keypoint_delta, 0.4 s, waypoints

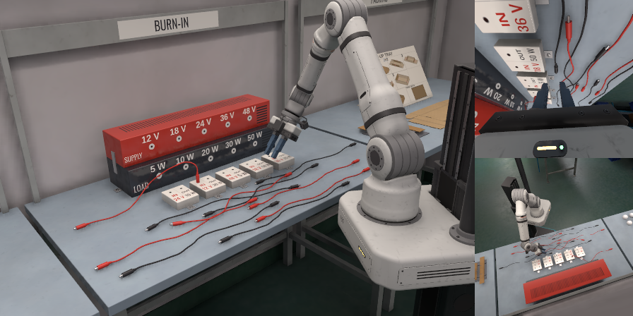R 96 607 1468, -49 82 -29, 65 13 -75, 23. Base. Camera 708, -1 39 92, 100 4 0

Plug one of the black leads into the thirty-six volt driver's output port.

R495547508499494476497483474 B500500500
